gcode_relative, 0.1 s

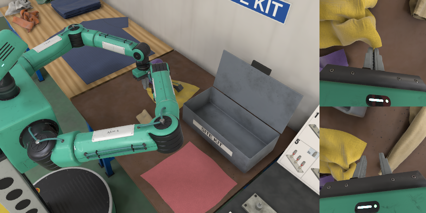R 614 -192 99, 8 0 -100, -83 -56 -7, 31. L 641 -14 76, 0 -9 -100, -100 1 0, 2. Base. Camera 48 -903 1012, 42 56 -71, 78 -62 -2

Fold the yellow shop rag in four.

T1 G91 G1 X7.2 Y2.7 Z-10.5 A0.1 B1.2 C1.7 S30.6
T2 G91 G1 X0.0 Y0.0 Z0.0 A0.0 B0.0 C0.0 S5.6
